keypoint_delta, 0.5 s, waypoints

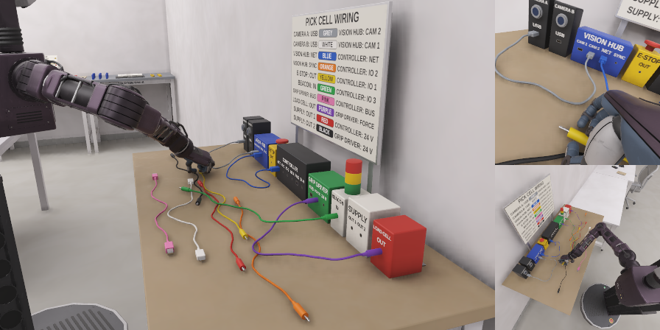R -164 416 1254, -10 91 39, 97 0 25, 12, tips 14 22 90, 14 57 91, 6 37 62, -8 33 56, -17 33 50. Base. Camera 417, -1 30 95, 100 2 0

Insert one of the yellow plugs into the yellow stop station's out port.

R502506490496499499505499502t500499500i499501500m500500499r500500500l500500500
